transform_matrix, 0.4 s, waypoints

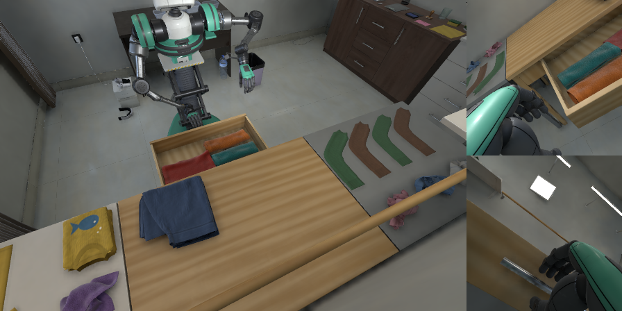R 491 -55 718, 90 2 -43, 43 0 90, 38, tips 15 21 124, 21 73 125, 4 73 125, -13 74 122, -28 76 109. L 463 257 906, 7 -10 -99, -100 0 -7, 56, tips 15 -11 124, 21 -82 126, 4 -82 125, -12 -82 122, -28 -85 109. Base. Camera 1488 -285 1738, -55 26 -80, 41 91 1
right matrix: -0.014 0.428 0.904 0.491 1.000 -0.003 0.017 -0.055 0.010 0.904 -0.428 0.718; gripper: 0.038; thumb: 0.015 0.021 0.124; index: 0.021 0.073 0.125; middle: 0.004 0.073 0.125; ring: -0.013 0.074 0.122; little: -0.028 0.076 0.109
left matrix: -0.006 -0.998 0.068 0.463 -0.995 -0.001 -0.097 0.257 0.097 -0.068 -0.993 0.906; gripper: 0.056; thumb: 0.015 -0.011 0.124; index: 0.021 -0.082 0.126; middle: 0.004 -0.082 0.125; ring: -0.012 -0.082 0.122; little: -0.028 -0.085 0.109
base: 0.000 0.000 0.000

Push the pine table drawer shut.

right matrix: -0.014 0.430 0.903 0.496 1.000 -0.003 0.017 -0.055 0.010 0.903 -0.429 0.715; thumb: 0.015 0.020 0.124; index: 0.021 0.074 0.125
left gripper: 0.057; thumb: 0.015 -0.010 0.124; index: 0.021 -0.082 0.125; middle: 0.004 -0.083 0.125; ring: -0.013 -0.083 0.122
